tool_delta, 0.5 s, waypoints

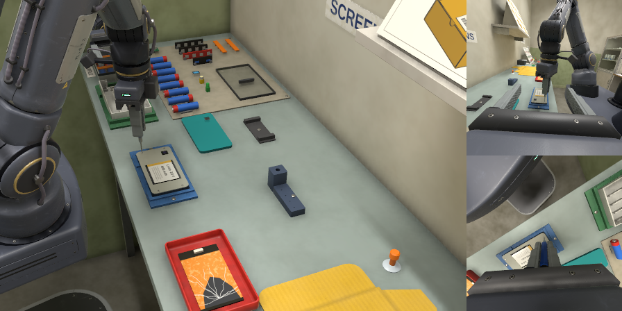R -187 561 891, 0 100 0, 9 0 100, 12. L -237 477 1053, 37 0 -93, -93 0 -37, 94. Base. Camera 640, 1 58 82, 100 -1 0

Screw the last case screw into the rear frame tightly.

R500500505500500515488 L500500500 B500500500
